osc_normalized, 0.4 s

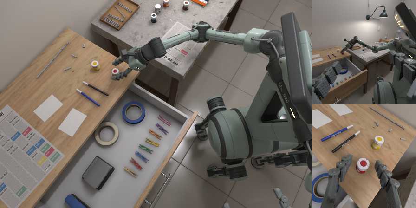R 688 -325 201, 73 -14 -67, -18 -98 0, 62. L 378 253 447, 8 -99 -7, -96 -10 25, 116. Camera 612 197 1065, -7 -36 -93, -98 19 0

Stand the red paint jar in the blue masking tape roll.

[0.000, 0.000, 0.000, 0.000, 0.000, 0.000, 0.55, 0.000, 0.000, 0.000, 0.000, 0.000, 0.000, -1.00]
